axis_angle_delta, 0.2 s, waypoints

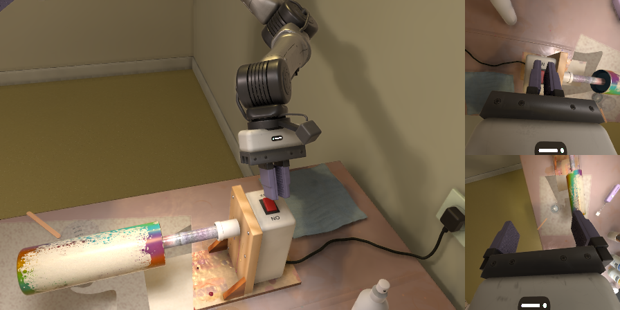R 496 -145 470, 13 56 -82, 99 -7 10, 94. L 712 231 233, 59 0 -81, 0 -100 0, 9. Camera 1103 3 674, -72 27 -64, 30 95 6

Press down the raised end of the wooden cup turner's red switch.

right position: 0.0 0.0 0.0
left position: -1.0 -0.1 3.2; gripper: 4.9
